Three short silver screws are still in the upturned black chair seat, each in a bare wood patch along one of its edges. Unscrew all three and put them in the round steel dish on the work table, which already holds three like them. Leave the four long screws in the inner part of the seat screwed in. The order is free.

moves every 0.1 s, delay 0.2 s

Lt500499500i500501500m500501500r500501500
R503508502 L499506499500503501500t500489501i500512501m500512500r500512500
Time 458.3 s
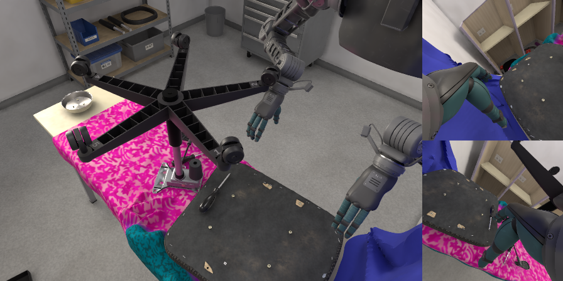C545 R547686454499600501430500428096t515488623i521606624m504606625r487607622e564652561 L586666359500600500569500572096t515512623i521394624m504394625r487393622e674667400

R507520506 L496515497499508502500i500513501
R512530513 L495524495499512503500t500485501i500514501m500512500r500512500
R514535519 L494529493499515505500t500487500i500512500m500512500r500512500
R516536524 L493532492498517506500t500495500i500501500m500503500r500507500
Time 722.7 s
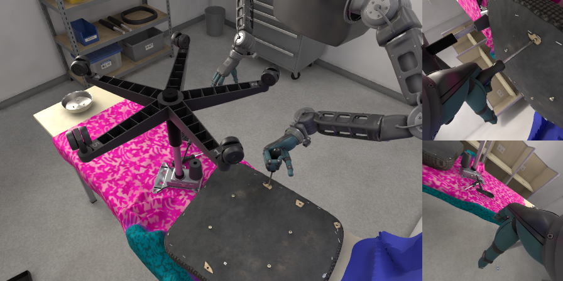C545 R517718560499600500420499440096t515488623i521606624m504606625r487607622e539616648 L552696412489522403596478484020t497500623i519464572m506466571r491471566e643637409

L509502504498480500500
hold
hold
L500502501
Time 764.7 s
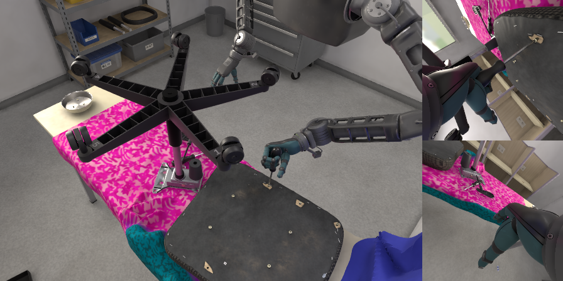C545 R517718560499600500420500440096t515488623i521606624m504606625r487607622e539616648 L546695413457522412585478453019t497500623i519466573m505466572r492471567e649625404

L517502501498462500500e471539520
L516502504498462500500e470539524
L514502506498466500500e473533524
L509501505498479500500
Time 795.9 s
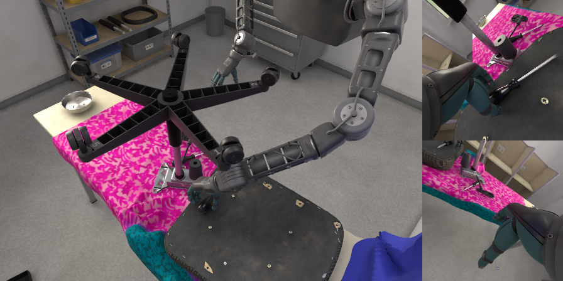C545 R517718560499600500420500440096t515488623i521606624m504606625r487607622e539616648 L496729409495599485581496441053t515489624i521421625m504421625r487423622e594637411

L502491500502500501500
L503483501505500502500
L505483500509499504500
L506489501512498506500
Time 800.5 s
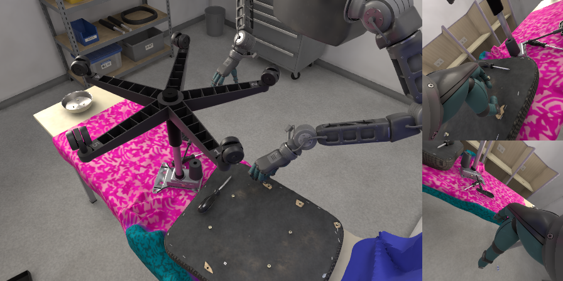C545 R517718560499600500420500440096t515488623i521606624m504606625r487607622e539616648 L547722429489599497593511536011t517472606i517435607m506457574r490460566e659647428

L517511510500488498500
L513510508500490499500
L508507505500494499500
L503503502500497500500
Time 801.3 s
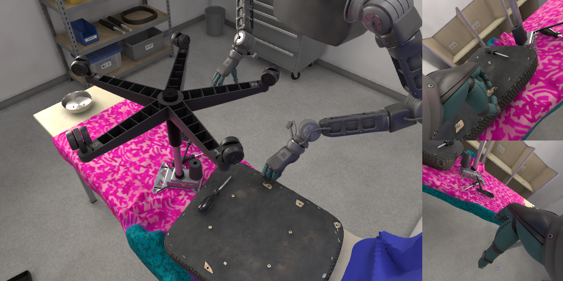C545 R517718560499600500420500440096t515488623i521606624m504606625r487607622e539616648 L556727434492600495582509556011t517472607i517435607m506457574r490460566e666652444

L495504489
L491508478
L490513475
L493516481
L496511491
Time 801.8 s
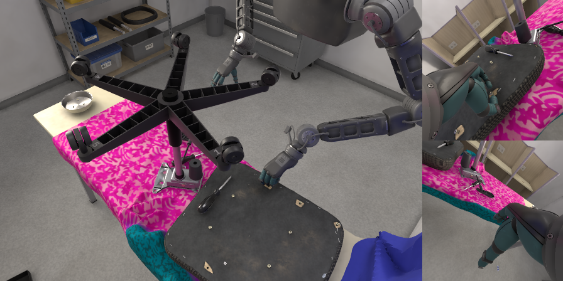C545 R517718560499600500420499440096t515488623i521606624m504606625r487607622e539616648 L554729430492600495582509556011t517472607i517435607m506457574r490460566e664653442

hold
hold
hold
hold
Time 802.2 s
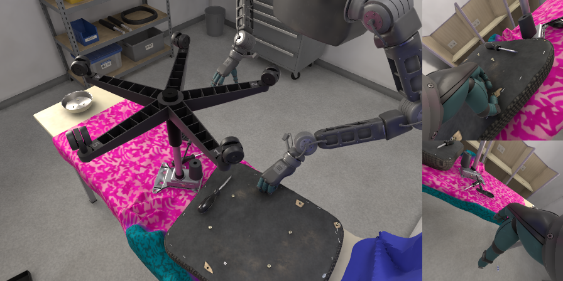C545 R517718560499600500420500440096t515488623i521606624m504606625r487607622e539616648 L552733425492600495582509556011t517472606i517435607m506457574r490460566e661654441

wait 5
L501500502
L502499504
hold
L501500501
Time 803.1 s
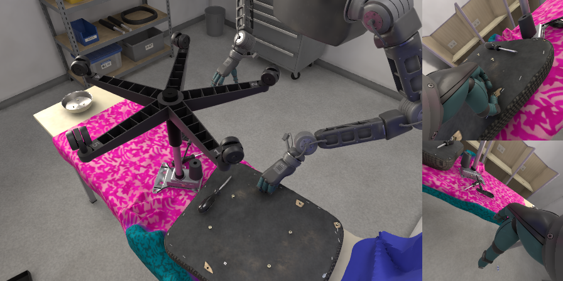C545 R517718560499600500420499440096t515488623i521606624m504606625r487607622e539616648 L553733425493600495582509556011t517472606i517435607m506457574r490460566e661654441

hold
hold
Lt500496500i500505500
hold
Lt500496500
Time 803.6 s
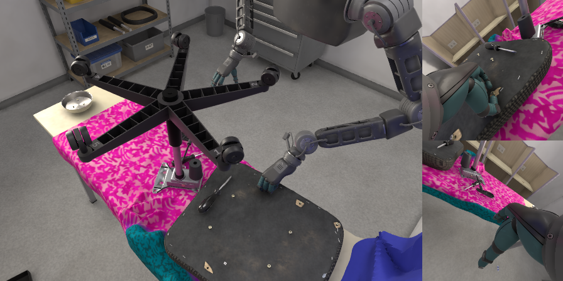C545 R517718560499600500420500440096t515488623i521606624m504606625r487607622e539616648 L553733426492600495582509556011t517472606i517435607m506457574r490460566e661654441

Lt500497500i501505500
Li500505500
Lt500503500
Li500505500
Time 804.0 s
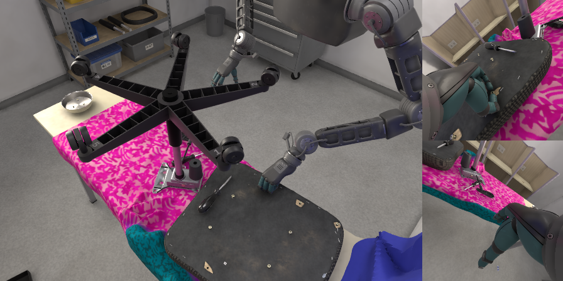C545 R517718560499600500420500440096t515488623i521606624m504606625r487607622e539616648 L553733426492600495582509556004t517468607i518439608m506457574r490460566e661654441

Li500505500
Li501505500
Lt500498499i500501499
Lt501495498i501502498m500500498r500500498
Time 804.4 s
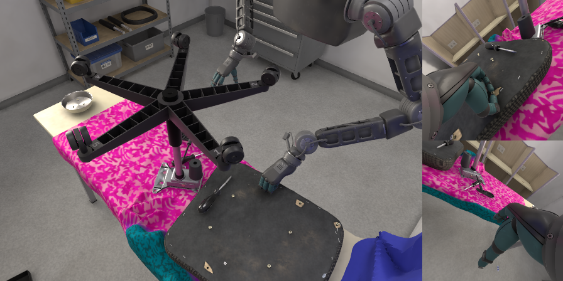C545 R517718560499600500420500440096t515488623i521606624m504606625r487607622e539616648 L553733426492600495582509556004t517470607i519446608m506457574r490460566e661654441

Li500502498m500500497r500500497
Lt500496499i500503499m500500497
Lm500500497r500500497
L500501500i501504498m500500497r500500497
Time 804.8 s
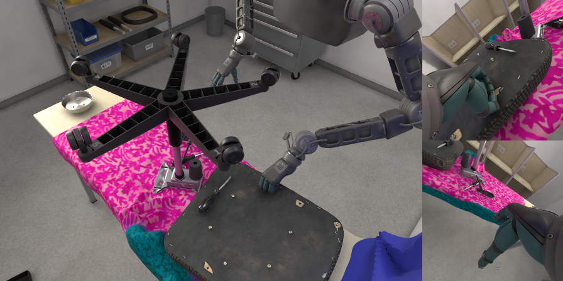C545 R517718560499600500420500440096t515488623i521606624m504606625r487607622e539616648 L553733426493600495582509556000t518467605i519447607m506457572r490460564e661654441

Lt500498499m500500497
L499502500m500500497r500500497
hold
L499502500m500500497r500499498
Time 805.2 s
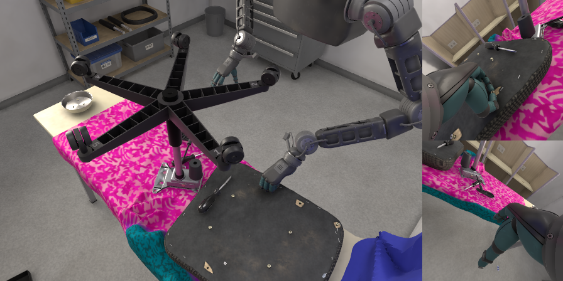C545 R517718560499600500420500440096t515488623i521606624m504606625r487607622e539616648 L553733426492600495582509556000t517466606i519447608m506456568r490460561e661654442

L499501500
hold
Lm500499499r500499499
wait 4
L499498500
L499495500
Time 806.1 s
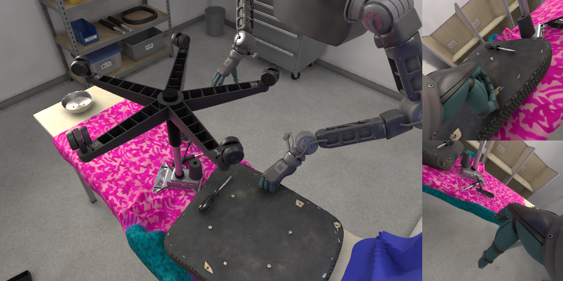C545 R517718560499600500420500440096t515488623i521606624m504606625r487607622e539616648 L553734426492600495582509556000t517465606i519447608m506456564r490458558e661654442

L499493500
L499492501
L499490501
L499488501t501496498i501505498
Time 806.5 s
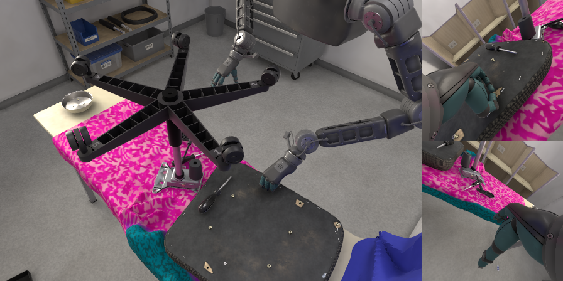C545 R517718560499600500420500440096t515488623i521606624m504606625r487607622e539616648 L553732426493600495582509556000t517466607i519448607m506456564r490458558e662654441

L499489500t501493496i500504499
Li500502500
L501500500
hold
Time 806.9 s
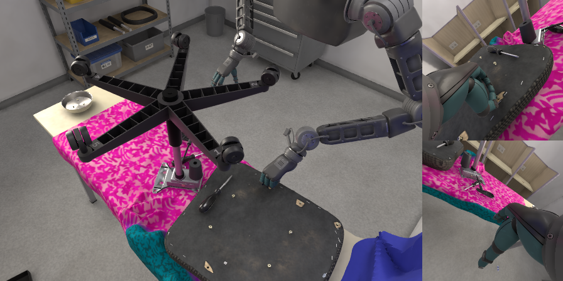C545 R517718560499600500420500440096t515488623i521606624m504606625r487607622e539616648 L553728426492600495582509556000t518464606i520451606m506456564r490458558e663653440

hold
Lt500496498
L500500500t500498499i500501500
Lt500501500i499496501m500500502r500500502
Lt500506502i498489502m500501505r500501505
Lt500509502i498485501m500501508r500502507
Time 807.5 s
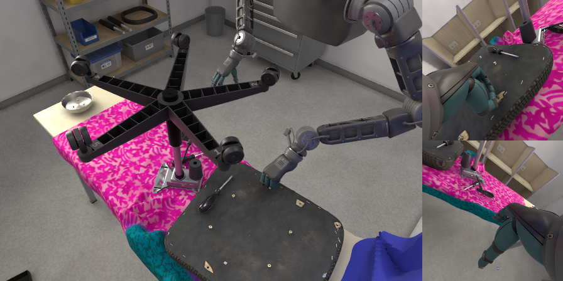C545 R517718560499600500420500440096t515488623i521606624m504606625r487607622e539616648 L553728426492600495582509556000t517463606i520451607m507456565r490458558e663652440

Li498487501r500501507
Li499493500m500500505
Lt500502499r500500502
hold
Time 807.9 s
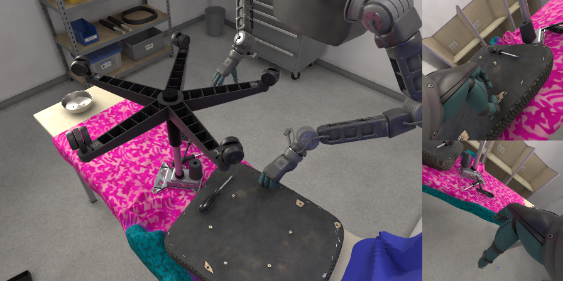C545 R517718560499600500420500440096t515488623i521606624m504606625r487607622e539616648 L553728426492600495582509556009t517471608i518436608m507457572r490460565e663652440

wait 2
L501510501
L501518502
L501514503
L500505501
